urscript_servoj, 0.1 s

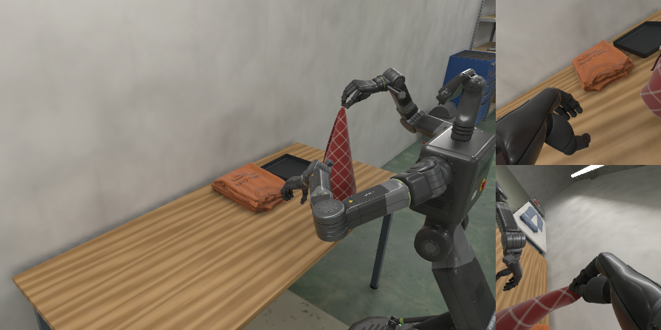R joints 82 37 -39 115 82 -62 -3, 429 -24 542, 49 44 -75, 14 81 56, 0, tips 12 49 123, 22 45 124, 4 56 129, -13 47 121, -28 49 109. L joints 60 61 -68 119 44 -62 65, 475 217 191, 7 -18 -98, -100 1 -8, 40, tips 15 -19 124, 21 -74 126, 4 -74 126, -13 -75 122, -28 -77 109. Torso joints 364. Base. Camera -282 1371 992, 60 -67 -43, -74 -67 2
servoj([1.4266, 0.6415, -0.6793, 2.0142, 1.4373, -1.0899, -0.0520]) # right
rq_move(255) # right
set_thumb([0.012, 0.049, 0.123]) # right
set_index([0.022, 0.045, 0.124]) # right
set_middle([0.004, 0.056, 0.129]) # right
set_ring([-0.013, 0.047, 0.121]) # right
set_little([-0.028, 0.049, 0.109]) # right
servoj([1.0544, 1.0727, -1.1940, 2.0793, 0.7748, -1.0813, 1.1281]) # left
rq_move(149) # left
set_thumb([0.015, -0.019, 0.124]) # left
set_index([0.021, -0.074, 0.126]) # left
set_middle([0.004, -0.074, 0.126]) # left
set_ring([-0.013, -0.075, 0.122]) # left
set_little([-0.028, -0.077, 0.109]) # left
set_torso([0.364])
set_base([0.000, 0.000, 0.0000])

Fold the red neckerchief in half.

servoj([1.4282, 0.6406, -0.6812, 2.0150, 1.4349, -1.0926, -0.0482]) # right
rq_move(254) # right
set_thumb([0.017, 0.062, 0.118]) # right
set_index([0.020, 0.038, 0.121]) # right
set_middle([0.005, 0.044, 0.123]) # right
set_ring([-0.013, 0.048, 0.121]) # right
servoj([1.0537, 1.0725, -1.1938, 2.0800, 0.7734, -1.0805, 1.1304]) # left
rq_move(150) # left
set_thumb([0.015, -0.020, 0.124]) # left
set_index([0.021, -0.074, 0.125]) # left
set_little([-0.028, -0.077, 0.110]) # left
set_base([0.000, 0.000, 0.0004])
